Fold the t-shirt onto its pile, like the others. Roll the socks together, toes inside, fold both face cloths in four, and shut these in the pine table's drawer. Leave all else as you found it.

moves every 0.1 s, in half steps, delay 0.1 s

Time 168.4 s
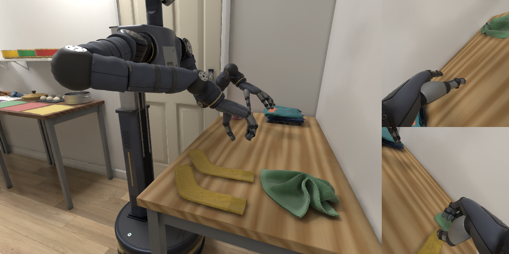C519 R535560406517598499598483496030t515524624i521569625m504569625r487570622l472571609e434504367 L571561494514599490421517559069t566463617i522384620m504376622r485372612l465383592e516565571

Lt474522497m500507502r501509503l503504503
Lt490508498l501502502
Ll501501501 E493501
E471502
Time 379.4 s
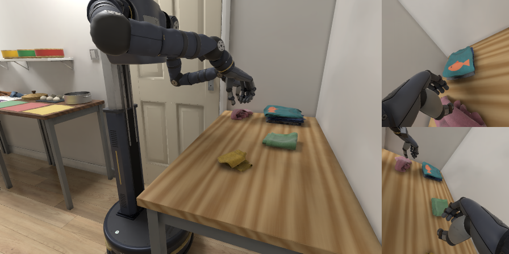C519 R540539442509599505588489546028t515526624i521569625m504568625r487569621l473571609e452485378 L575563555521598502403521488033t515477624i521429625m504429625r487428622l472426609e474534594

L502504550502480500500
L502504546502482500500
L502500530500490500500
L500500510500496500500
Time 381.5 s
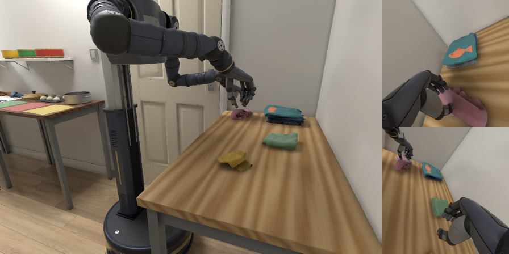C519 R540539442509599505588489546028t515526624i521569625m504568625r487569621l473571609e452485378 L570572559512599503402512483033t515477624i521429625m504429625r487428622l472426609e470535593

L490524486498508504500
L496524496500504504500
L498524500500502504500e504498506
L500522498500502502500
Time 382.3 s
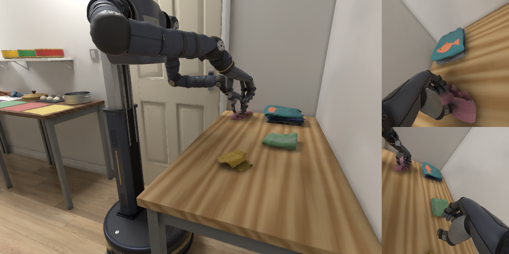C519 R540539442510599505588489546028t515526624i521569625m504568625r487569621l473571609e452485378 L569582556507600500401507490032t515476624i521429625m504429625r488429622l472426609e471535594

hold
Lt501503501
Lm500499501
Lr500499500
Lm500498501
Lt501503500
Lt501504500
hold
hold
Lt501503501
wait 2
L496506490
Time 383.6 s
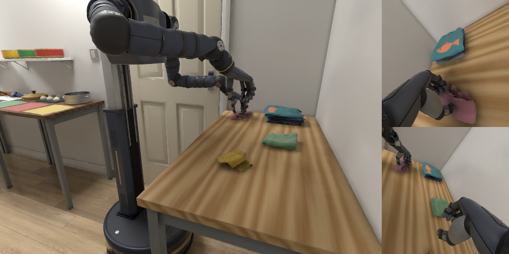C519 R540539442510599505588489546028t515526624i521569625m504568625r487569621l473571609e452485378 L569582556507600501401507490034t515478624i521429625m504429625r488428621l472426609e471535594

L488506472
L484504458500502500500
L482504452
L482506450500502502500
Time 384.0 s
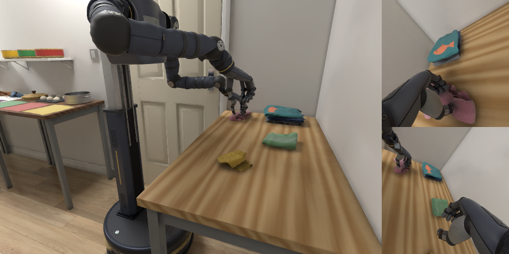C519 R540539442510599505588489546028t515526624i521569625m504568625r487569621l473571609e452485378 L566582550507600501401507491034t515478624i521429625m504428625r488428621l472426609e470536591

L482506452
L482506452500502500500m501499501
L482506452
L480506452498502500500
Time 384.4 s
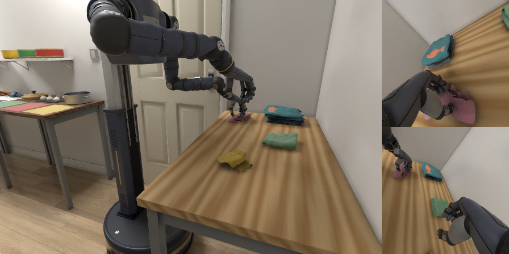C519 R540539442510599505588489546028t515526624i521569625m504568625r487569621l473571609e452485378 L563582540507600501401507492034t515477624i521429625m504428626r488428621l472426609e468539585

L480506452498504502500t502504500
L482506452
L482506452500502500500m499500500
L482506452
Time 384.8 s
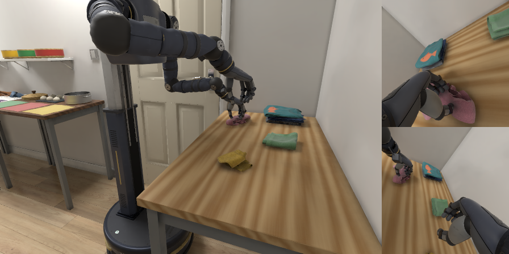C519 R540539442510599505588489546028t515526624i521569625m504568625r487569621l473571609e452485378 L559582530507600500400507494035t515478624i521429625m505428626r488428621l472426609e467541578

L480504452500502502500
L482506452500502502500
L482506452
L482506452500502500500t502503501
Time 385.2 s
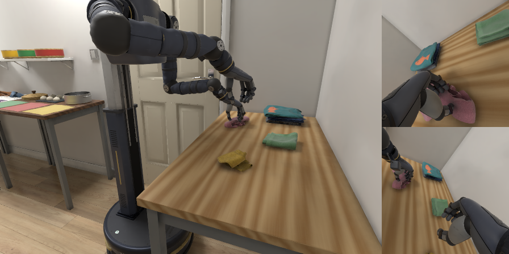C519 R540539442510599505588489546028t515526624i521569625m504568625r487569621l473571609e452485378 L555582520507600501400507495035t515478624i521429625m504429625r488428621l472426609e466542572

L482506452
L482506452500502500500m501500500
L480506452t501503501
L480506454500502502500
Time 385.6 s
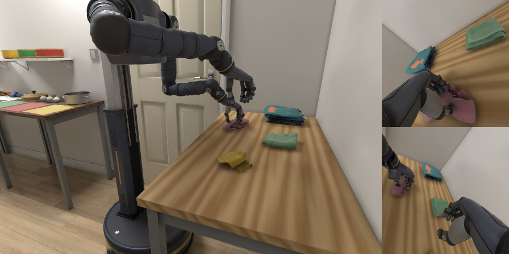C519 R540539442510599505588489546028t515526624i521569625m504568625r487569621l473571609e452485378 L552582510507600501400507497034t515478624i521429625m504429625r488428621l472426609e464543564

L482506454
L482506452498502500500t501502501r500501500
L482508452498502500500
L482508452500502502500m500499501
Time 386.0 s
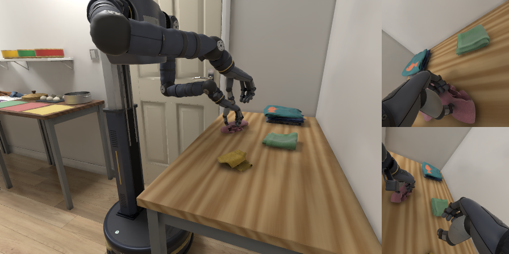C519 R540539442510599505588489546028t515526624i521569625m504568625r487569621l473571609e452485378 L548582500507600500400507498034t515478625i521429625m504429625r488428621l472426609e463544558

L482506452500502502500
L484506462t502503500
L492506482500502500500r500499500
hold
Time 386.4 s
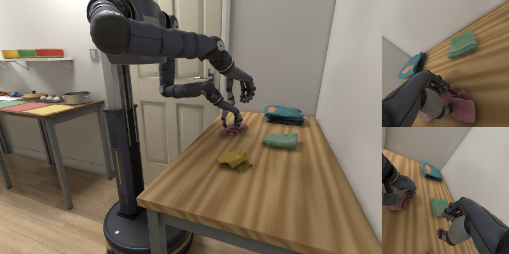C519 R540539442510599505588489546028t515526624i521569625m504568625r487569621l473571609e452485378 L545582491507600500400507499034t515477625i521429625m504429626r488429621l472426609e462544551

hold
Lm500499500r500500501
hold
L500498500
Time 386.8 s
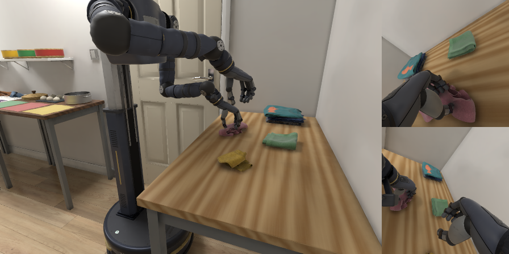C519 R540539442510599505588489546028t515526624i521569625m504568625r487569621l473571609e452485378 L545582491507600500400507500034t515478624i521429625m504429625r488428622l472426609e462544551

L502488502500504500500t501503500e518502520
L502482504498508500500e532502538
L502476508498508500500r500500499e538500542
L502470508500508500500e540498540
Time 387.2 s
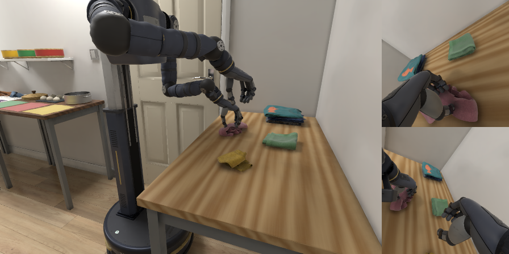C519 R540539442509599505588489546028t515526624i521569625m504568625r487569621l473571609e452485378 L545579492507600500400507504036t516480624i521429625m504428625r488428622l472426609e466544555

L504468508500510500500t500499500m500501500e542496538
L504472512500512500500t499498500i500501500r500503500l500503500e540494542
L508486522500522502500t499493499i500504499m500502499r500506500l500506500
L512498532500530502500t499499500i500501500m500501500r500502500l500502500
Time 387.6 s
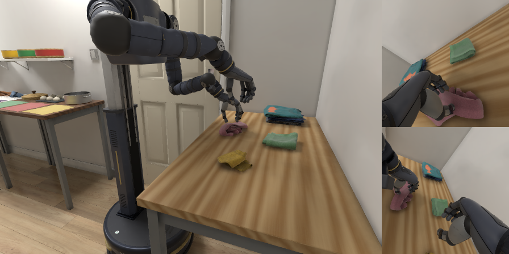C519 R540539442510599505588489546028t515526624i521569625m504568625r487569621l473571609e452485378 L545573494507600499401507513035t516479624i521429625m504429625r488430621l472428609e475543564

L514502538500532500500t500499500r500501500l500501500
L512500538500532500500t500500501i500499500r500497500l500497500
L512500536500534502500
L514500536500534500500t500499500m500501500
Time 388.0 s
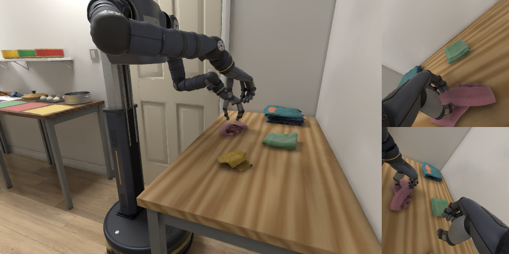C519 R540539442510599505588489546028t515526624i521569625m504568625r487569621l473571609e452485378 L548573502506600498407506537032t515477625i521430625m504429625r487431621l472429609e480540578

L514502536498532500500
L512502536498532502500m500501500r500501500l501500500
L512502538500532502500
L514502538500532500500t500498500i500499500l500501500
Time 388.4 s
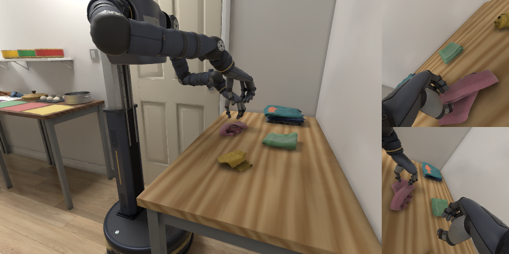C519 R540539442510599505588489546028t515526624i521569625m504568625r487569621l473571609e452485378 L551573510505600496419506559031t515476624i521430625m504430625r488430621l472428609e487532593

L514502536500534500500t500494499i500502500m500501500l500501500
L512500534500534500500t500499500i500499500m499500500l500501500
L512502536500532502500t500496499i500502500m500502500
L512500536500532502500t500501500i500499500m500501500r500501500l500501500
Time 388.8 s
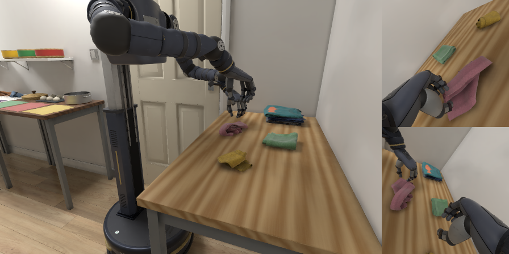C519 R540539442510599505588489546028t515526624i521569625m504568625r487569621l473571609e452485378 L554574518504600496437505578027t515473624i521431625m504431625r488431621l472429609e494521606

L512500536500532502500t500496500i500502500
L512500532500528500500t500502501
L508500518498516500500
hold
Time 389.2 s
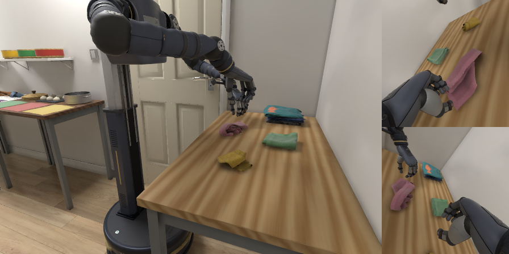C519 R540539442509599505588489546028t515526624i521569625m504568625r487569621l473571609e452485378 L557574525502600495455505589025t515472624i521432625m504432625r488432621l472429609e502510613

hold
hold
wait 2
L498502502
hold
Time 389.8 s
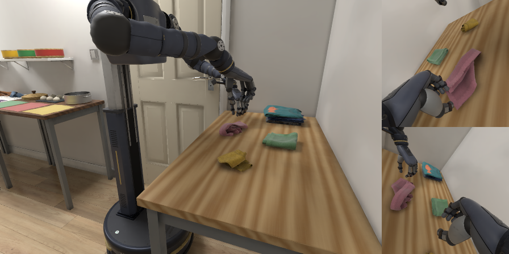C519 R540539442509599505588489546028t515526624i521569625m504568625r487569621l473571609e452485378 L557574525502600495456506590027t515474625i521432625m504432625r488432621l472429609e502509613

hold
L498496496502486500500
L498494492502470500500
L496494492500464500500
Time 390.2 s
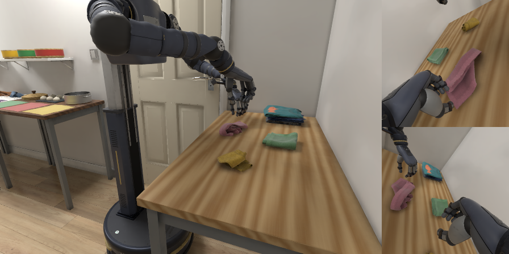C519 R540539442509599505588489546028t515526624i521569625m504568625r487569621l473571609e452485378 L556574525502600495452505588027t515474625i521432625m504432625r488432621l472429609e501510613

L496494492500464500500
L496492492500464498500
L498492492500464498500
L498494492500464500500
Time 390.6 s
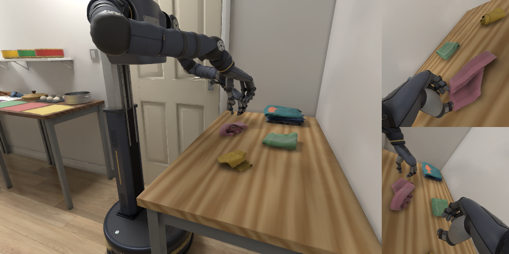C519 R540539442509599505588489546028t515526624i521569625m504568625r487569621l473571609e452485378 L556572524504600496430505571027t515474625i521432625m504432625r488432621l472429609e494517610

L498494492502466500500
L498494492502466500500
L496494492500464500500e478534464
L496494494500464500500e478532462
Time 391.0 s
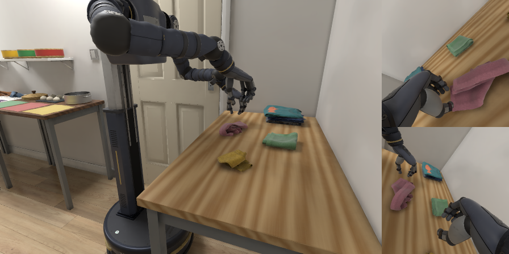C519 R540539442509599505588489546028t515526624i521569625m504568625r487569621l473571609e452485378 L555571522504600497414505550027t515474625i521432625m504432625r488432621l472429609e488526603

L498494494502466500500
L500500496502466500500
L500506498500466500500
L500508502500466500500
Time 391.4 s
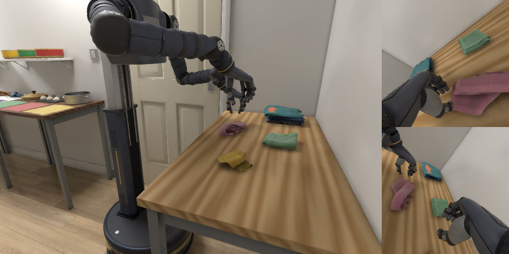C519 R540539442510599505588489546028t515526624i521569625m504568625r487569621l473571609e452485378 L555570521505600499403505525027t515474625i521432625m504432625r488432621l472429609e483533594

L502508504500468500500
L502508502500468500500
L502510502502466500500
L502508502502466500500
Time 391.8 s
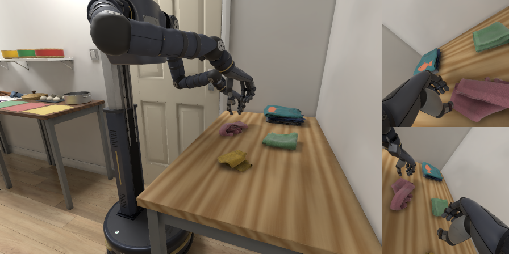C519 R540539442509599505588489546028t515526624i521569625m504568625r487569621l473571609e452485378 L555572521505600499400505500027t515474625i521432625m504432625r488432621l472429609e479538585

L502508502500468500500
L502508504500468500500
L502508502500466500500
L500508502500466500500e502506462
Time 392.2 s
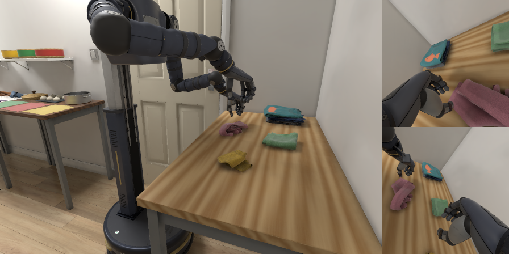C519 R540539442509599505588489546028t515526624i521569625m504568625r487569621l473571609e452485378 L556574522505600501403505474027t515474625i521432625m504432625r488432621l472429609e476541575

L500508502500468500500e514502476
L502510502500468502500e522500482
L502510502500466502500e526498482
L502508504500466500500e526498482
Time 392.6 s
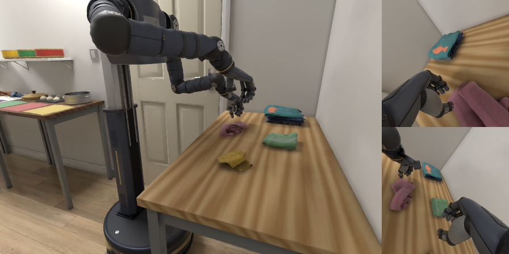C519 R540539442510599505588489546028t515526624i521569625m504568625r487569621l473571609e452485378 L556576523504600502413504451027t515474625i521432625m504432625r488432621l472429609e478542569

L502506504500470500500e516500478
L502504502500482500500
L500502500
hold
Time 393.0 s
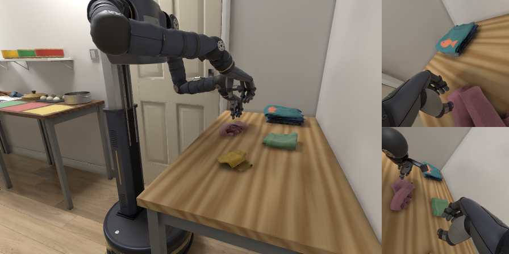C519 R540539442509599505588489546028t515526624i521569625m504568625r487569621l473571609e452485378 L556578523503600502425504433027t515474625i521432625m504432625r488432621l472429609e482542565

hold
hold
hold
L502498500
hold
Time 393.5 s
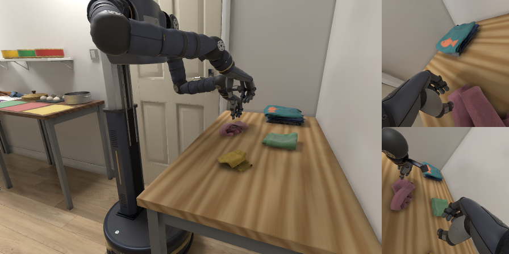C519 R540539442509599505588489546028t515526624i521569625m504568625r487569621l473571609e452485378 L556578523503600502426504433027t515474625i521432625m504432625r488432621l472429609e482542565

hold
hold
L500512502
L498522502500498502500
L498526502
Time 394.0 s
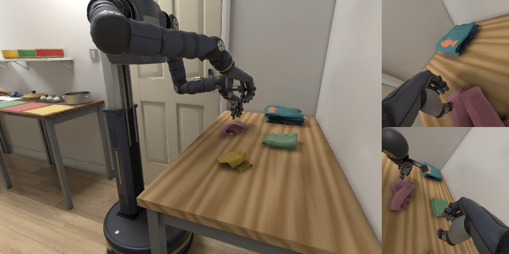C519 R540539442510599505588489546028t515526624i521569625m504568625r487569621l473571609e452485378 L557578523503600502426504433027t515474625i521432625m504432625r488432621l472429609e482542565

L500526500
L500526502
L500522502498500500500
L498514502
